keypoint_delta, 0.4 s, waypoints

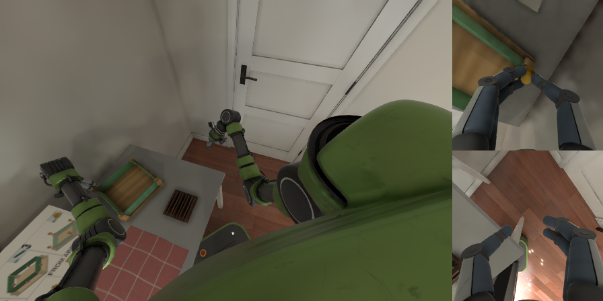R -60 725 512, -11 97 20, 82 -2 57, 50, tips 0 -34 146, 12 33 147, -12 33 147. L -698 750 257, 5 100 0, -100 5 4, 7, tips 0 13 145, 12 -10 146, -12 -12 146. Base. Camera 1656, 0 84 54, 100 0 0

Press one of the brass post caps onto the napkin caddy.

R500500500496500497504500503t500500500i500500500m500500500 L504511501505499500491500500t500488495i500510496m500509496 B500500500
